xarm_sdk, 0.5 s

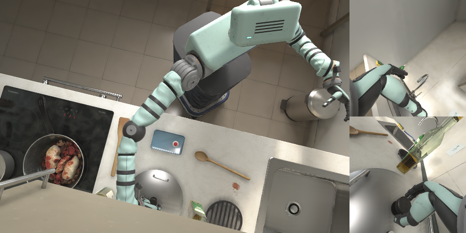R 474 -646 56, 0 -1 -100, 90 44 0, 48, tips 13 9 104, 17 69 106, 3 69 105. L 510 210 216, 43 -89 17, -89 -44 -7, 81, tips 13 10 103, 18 -89 104, 3 -89 105. Base. Camera 263 -399 1046, -8 5 -100, 51 86 0
right.set_servo_cartesian([474.1, -645.9, 55.8, -179.8, 0.5, 116.0])
right.set_gripper_position(502)
right.move_thumb(12.9, 8.9, 104.1)
right.move_index(17.2, 69.1, 105.7)
right.move_middle(3.0, 69.2, 105.4)
left.set_servo_cartesian([509.7, 209.8, 216.2, -23.4, -79.6, 139.6])
left.set_gripper_position(850)
left.move_thumb(12.7, 10.3, 103.3)
left.move_index(17.8, -89.0, 104.3)
left.move_middle(3.4, -89.5, 105.3)
base.move(0.0, 0.0, 0.0)

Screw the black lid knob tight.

right.set_servo_cartesian([474.8, -646.4, 54.9, -179.7, 0.2, 113.6])
right.set_gripper_position(374)
right.move_thumb(12.9, 13.1, 104.9)
right.move_index(17.9, 61.4, 105.7)
right.move_middle(3.0, 61.3, 105.4)
left.set_servo_cartesian([510.5, 209.1, 215.9, -23.4, -79.6, 139.5])
